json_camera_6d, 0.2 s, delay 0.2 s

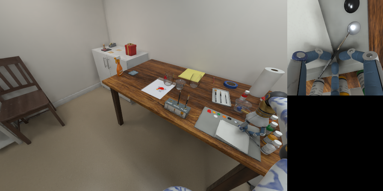R 622 216 653, 0 79 61, 100 -3 5, 21, tips 0 -18 133, 16 9 133, -16 9 133. Base. Camera 580, 0 -79 -61
{"arm": {"position": [0.622, 0.216, 0.653], "rotation": [-0.059, -0.608, 0.791, 0.998, -0.034, 0.049], "gripper": 0.021, "thumb": [0.000, -0.018, 0.133], "index": [0.016, 0.009, 0.133], "middle": [-0.016, 0.009, 0.133]}, "base": [0.000, 0.000, 0.000]}

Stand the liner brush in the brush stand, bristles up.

{"arm": {"position": [0.622, 0.215, 0.653], "rotation": [-0.060, -0.608, 0.791, 0.998, -0.034, 0.049], "gripper": 0.012, "thumb": [0.000, -0.013, 0.133], "index": [0.012, 0.006, 0.133], "middle": [-0.011, 0.006, 0.133]}, "base": [0.000, 0.000, 0.000]}
